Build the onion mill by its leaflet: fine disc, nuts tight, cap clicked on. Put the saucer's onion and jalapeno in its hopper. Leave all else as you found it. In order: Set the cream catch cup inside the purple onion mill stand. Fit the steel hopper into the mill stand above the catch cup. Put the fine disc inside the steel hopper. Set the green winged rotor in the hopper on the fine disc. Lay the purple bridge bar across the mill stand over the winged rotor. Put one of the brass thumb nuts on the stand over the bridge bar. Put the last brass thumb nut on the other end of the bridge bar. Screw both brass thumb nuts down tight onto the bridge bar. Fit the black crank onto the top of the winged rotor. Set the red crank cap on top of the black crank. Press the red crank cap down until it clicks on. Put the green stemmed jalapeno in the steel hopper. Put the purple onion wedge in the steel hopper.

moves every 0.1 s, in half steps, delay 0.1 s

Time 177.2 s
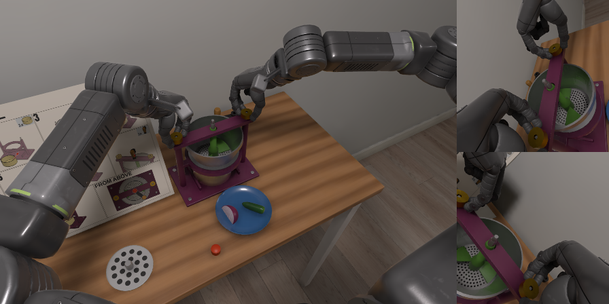C548 R514620388500600500426500567020t515528624i524564625m506563625r490540565l479539558e610579384 L474620367500600500459500409025t516477624i524436626m506437626r490460566l479461559e444583271

R499498498500528500500t503531488i498486495m500487494r500500497l501500498 L500496497500528500500t501486497i499505498m500506497r500499498l500500499
R499498498500552500500r500500497l500501498 L500496497500552500500t502476494i498510497m499511495r500500497l500500497
R500498500500570500500l500500498 L502496499500570500500t503470490i498515495m499515493r500500497l501500497
R502496499501576502500r500500497l500500498 L504496499500574500500t501472490i498516494r500500497
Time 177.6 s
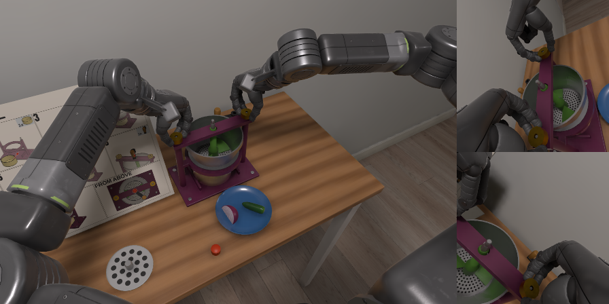C548 R513620388500600500442500582018t512530624i524562625m507564625r491540560l479540555e607578383 L474620367500600499440500420019t517472624i523436625m506439625r490460564l479461557e445584273

R503496500501576502500l500501498e439490485 L504496499503576500500i498518493r500500497l501499498
R504496502501574502500t511529488i497490496m499485493r499501498l500501498 L503496498503572500500t497472490r500500497l500500498
R506496501502552499500 L505496496500550500500t494473489r500500497l500500498
Rt517529489m498483493r500501499l500501499 L505496496498526501500t491474490r500499497l500500498
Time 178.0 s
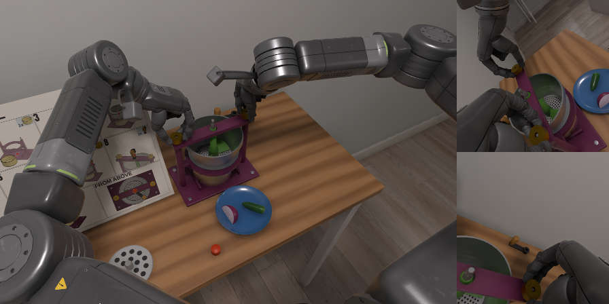C548 R513620387499600500485500599016t503531623i524560624m508565625r490541558l479541552e596577381 L474620367501600501410501455016t524470624i524436625m505442624r490460560l479461555e449586283

R508496501t520528489i498492497m497483492r500501499l500501499
Lt488474489i497519493m501510495r500499498l500499498
Rt522529489m498482492r500501499
R502496499500500500500i497490496m500484493r500501499 L503496498500500500500t487473489r499499499l500499499
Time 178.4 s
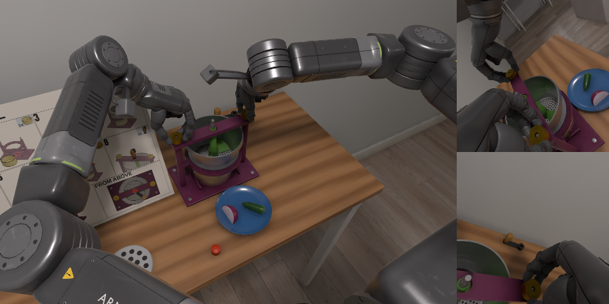C548 R513620388500600500491500600015t505532623i525562624m505563624r490542557l478542551e593577380 L474620367500600500408500461016t524470624i525436625m506442624r490459557l479460552e450586285

Rt519529488i496487496m500488495
Lt486472489i497517494m500509496r500499499l500499499
hold
Rt513520494i498491497m500492497 Lt493481494i498511496m500506497
R500496500500504503500t503505499i500498499m500498499 L505496496501504502500t498496499i499503499m500502499l500500501
R503496500498506501500t500499500i500501500m500501500 Lt500501500i500499500m500499500r499500501l500501501
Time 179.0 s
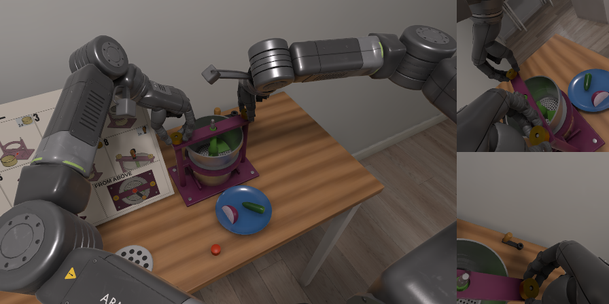C548 R514620388500600500491500600016t507531623i524563625m505562624r490543556l478542551e593577380 L474620367501600500408501460017t523471624i525437625m506442625r490458556l478458551e450586286

Rt501499500i500502500m500501500 L503496495500506500500t500501500i500499500
R503496498500504500500t502499500i500502500m500502500 Lt499502500i500499500m500498500
Rt502498500i500503500m500503500 L503496495498504501500t499502500i500498500m500497500
R502490499t504492500i500507500m500507500r500499502l500499501 L503490495t497506500i500494500m501490500r500501502l501500502
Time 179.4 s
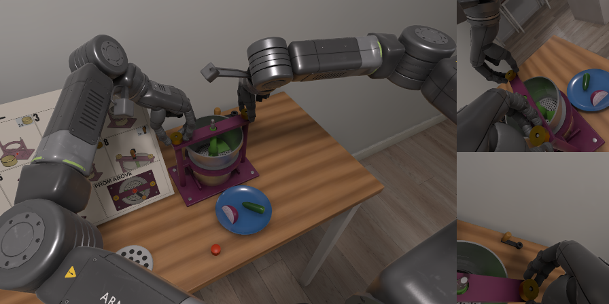C548 R514620388500600500494500600021t505529623i524565625m505564624r490543556l478542551e593577380 L474620367501600500407501463021t525473624i525434626m506440625r489458557l478459552e450586286

R502476499t507491501m501507501r500497503l500499503 L503474498t494505501i499493500m501486500r500501504
R501462502500498500500t506495501r500498506l500499503 L502458499501494502500t493503501i499496500m501488500l501501505
R502458509500494500500t504499501r500499504l501498506 L498448497504490499500t495501500m500496500l500501503
R500468523500492500500t502502500m501500500r500500503l501499504 L489450493506486498500t497500500m500501501r500500502l500500503
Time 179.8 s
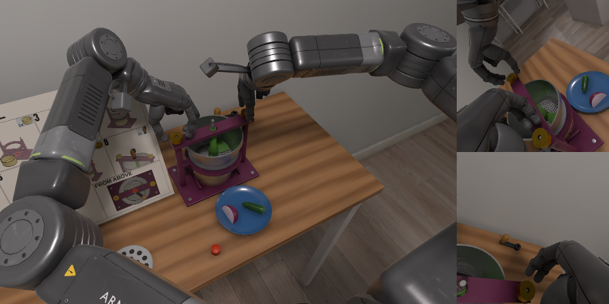C548 R513616388500600500494500600036t512520624i524571625m506571625r490540560l478541554e592575380 L474616367500600500407500463037t519479625i524428626m507426625r490459560l478460555e451584287

R499498544500488500500r500500502l501499504 L477462487512482496500r500500502l500500502
R497532567500486500500t501501500r500500502l500500502 L466474483518474493500t499500500m500502500
R496558585500484500500r500500502e522528508 L458484480521470491500r500500502l501500501
R492564593501482502500r500500502l500500501 L455484479523468490500r500500502l501500501
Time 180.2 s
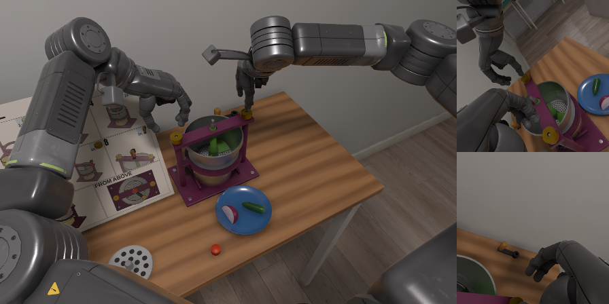C548 R513615395500600500487500599034t514522624i524572625m506571625r490540563l479539559e595575380 L470608365502600507412506453036t516479625i524428626m507427626r490459563l478460558e447583280

R497586602502482499500t502511499r500500502 L454486481524466491500t499500500r500500502
R499608614503482498500t502526499 L450488486524466491500l500501501e480510417
R499506511497500500500t500537501i499503501m500503501e500500500 L497504512497500500500r500501501
R499500496503504500500t497540503i499514500m500515500 L516512526
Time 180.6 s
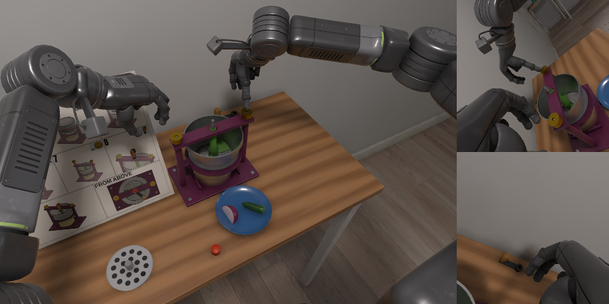C548 R510619409499600494474506596076t519480620i524572625m506571625r490540566l479539560e595578381 L462605359505597524425520437036t515479625i524428626m507428625r490459565l479461559e443586264

R491472482t499510498
Rt499490500i500509500
Rt499489501 L504490486503500500500
Rt500492500
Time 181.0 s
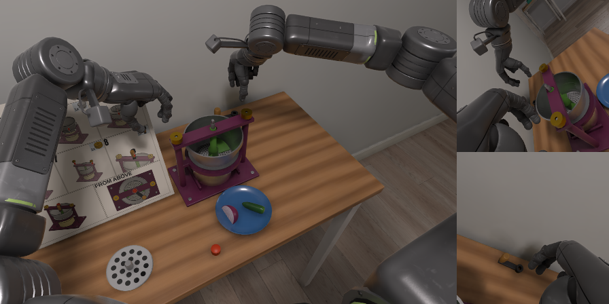C548 R510621411499600493476507597055t515516624i523585625m507586625r490540566l479539560e596578381 L463607364505598518421515440036t515479625i524428626m507428625r490460566l478461559e444584269

Rt500501500
R502498503500498500500t500508500i500494500m500494500
R504496499500494500500t500511500i500489500m500488500
R505486491500486500500t500504500i500489500m500488500
